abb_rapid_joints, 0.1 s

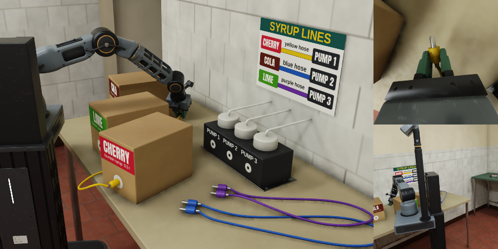R joints 74 67 62 -146 -40 -72, 303 -587 75, 41 -14 -90, -42 -91 -5, 20. Torso joints 579. Base. Camera -1419 -468 751, 92 -8 -39, -8 -100 0
MoveAbsJ [73.5,67.2,62.3,-146.4,-39.8,-72.2], vmax, fine, tool0;
g_MoveTo 20.4;
Set_torso [578.7];
Set_base [0.0,0.0,0.0];

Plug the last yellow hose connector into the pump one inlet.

MoveAbsJ [74.5,64.9,65.0,-143.3,-38.1,-65.0], vmax, fine, tool0;
g_MoveTo 0.0;
Set_base [0.1,0.0,0.0];
